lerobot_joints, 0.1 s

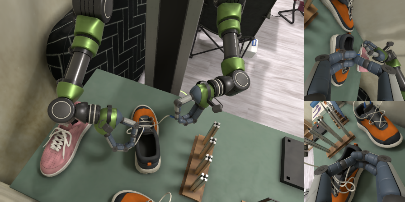R joints 0 19 51 72 -100 18, 563 -16 147, 29 76 -59, 76 -55 -34, 0, tips 0 -5 129, 12 1 131, -12 3 132. L joints 12 -19 92 105 -71 48, 464 103 190, 67 -56 -49, 9 -60 80, 0, tips 0 6 129, 12 -4 131, -12 -6 131. Torso joints 803. Base. Camera 810 71 790, -55 -8 -83, -22 98 4
{"right_j1.pos": 0.3, "right_j2.pos": 19.5, "right_j3.pos": 51.2, "right_j4.pos": 71.5, "right_j5.pos": -100.5, "right_j6.pos": 18.0, "right_grip.pos": 0, "right_thumb_x.pos": 0.0, "right_thumb_y.pos": -5.0, "right_thumb_z.pos": 129.4, "right_index_x.pos": 11.5, "right_index_y.pos": 1.3, "right_index_z.pos": 130.7, "right_middle_x.pos": -11.5, "right_middle_y.pos": 2.9, "right_middle_z.pos": 132.1, "left_j1.pos": 12.0, "left_j2.pos": -18.9, "left_j3.pos": 92.2, "left_j4.pos": 105.0, "left_j5.pos": -70.6, "left_j6.pos": 48.1, "left_grip.pos": 0, "left_thumb_x.pos": 0.0, "left_thumb_y.pos": 6.5, "left_thumb_z.pos": 129.1, "left_index_x.pos": 11.5, "left_index_y.pos": -4.3, "left_index_z.pos": 130.6, "left_middle_x.pos": -11.5, "left_middle_y.pos": -6.0, "left_middle_z.pos": 130.6, "t1.pos": 802.9, "forward.pos": 0.0, "left.pos": 0.0, "turn_left.pos": 0.0}

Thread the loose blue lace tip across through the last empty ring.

{"right_j1.pos": -1.0, "right_j2.pos": 18.6, "right_j3.pos": 56.3, "right_j4.pos": 63.9, "right_j5.pos": -102.4, "right_j6.pos": 8.8, "right_grip.pos": 0, "right_thumb_x.pos": 0.0, "right_thumb_y.pos": 2.6, "right_thumb_z.pos": 124.5, "right_index_x.pos": 11.5, "right_index_y.pos": -3.5, "right_index_z.pos": 127.8, "right_middle_x.pos": -11.5, "right_middle_y.pos": -5.2, "right_middle_z.pos": 127.2, "left_j1.pos": 12.0, "left_j2.pos": -18.9, "left_j3.pos": 92.2, "left_j4.pos": 105.0, "left_j5.pos": -70.6, "left_j6.pos": 48.1, "left_grip.pos": 0, "left_thumb_x.pos": 0.0, "left_thumb_y.pos": 5.1, "left_thumb_z.pos": 128.4, "left_index_x.pos": 11.5, "left_index_y.pos": -3.9, "left_index_z.pos": 130.5, "left_middle_x.pos": -11.5, "left_middle_y.pos": -3.5, "left_middle_z.pos": 129.0, "t1.pos": 802.9, "forward.pos": -0.1, "left.pos": 0.2, "turn_left.pos": 0.0}
